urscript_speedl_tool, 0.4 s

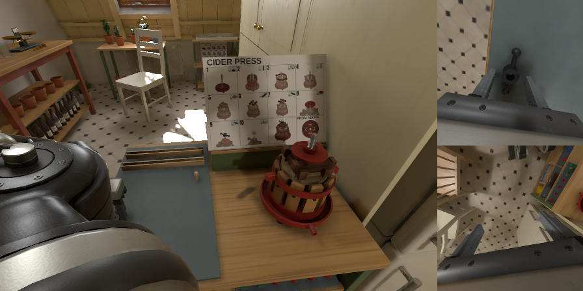R 433 110 -105, 0 100 0, -62 0 78, 110. L -293 496 340, 0 100 0, 99 0 10, 56. Base. Head 52 37. Camera 539, 0 60 80, 100 0 0

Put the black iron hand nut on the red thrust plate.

speedl(in_tool([0.000, 0.000, 0.000, 0.00, 0.00, 0.00]), a=5) # right
rq_move(0) # right
speedl(in_tool([0.001, 0.002, 0.042, 0.00, 0.01, 0.02]), a=5) # left
rq_move(125) # left
set_base([0.000, 0.000, 0.000])
set_head([0.00, 0.00])
